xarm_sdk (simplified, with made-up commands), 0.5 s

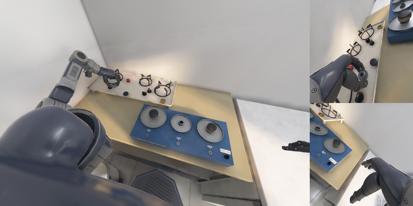R 368 -349 226, 0 -1 -100, 94 34 0, 96, tips 15 -12 123, 21 106 124, 4 106 125, -13 107 122, -28 104 102. L 459 553 139, 3 -2 -100, -79 61 -3, 30, tips 15 -23 124, 24 -68 125, 6 -69 125, -10 -40 60, -21 -41 55. Base. Head 28 50. Camera 100 37 611, 57 30 -77, 47 -88 0
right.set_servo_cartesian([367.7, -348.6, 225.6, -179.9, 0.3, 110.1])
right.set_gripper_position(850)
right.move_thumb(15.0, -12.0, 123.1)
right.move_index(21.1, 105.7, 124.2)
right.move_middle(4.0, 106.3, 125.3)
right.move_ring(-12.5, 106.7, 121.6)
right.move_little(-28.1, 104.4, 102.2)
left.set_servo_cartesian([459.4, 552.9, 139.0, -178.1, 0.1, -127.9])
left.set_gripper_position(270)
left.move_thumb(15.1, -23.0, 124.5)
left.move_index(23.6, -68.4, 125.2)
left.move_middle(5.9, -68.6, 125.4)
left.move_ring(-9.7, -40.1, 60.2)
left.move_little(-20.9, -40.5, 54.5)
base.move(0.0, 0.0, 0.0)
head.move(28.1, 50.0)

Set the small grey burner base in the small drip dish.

right.set_servo_cartesian([367.8, -348.8, 225.3, -179.9, 0.2, 110.1])
left.set_servo_cartesian([453.8, 433.7, 147.6, -178.1, 0.0, -127.9])
left.set_gripper_position(136)
left.move_thumb(16.1, -43.1, 119.4)
left.move_index(22.6, -60.4, 123.2)
left.move_middle(5.9, -58.6, 122.4)
left.move_ring(-10.6, -41.7, 56.7)
left.move_little(-21.3, -41.6, 51.9)
head.move(27.9, 50.0)
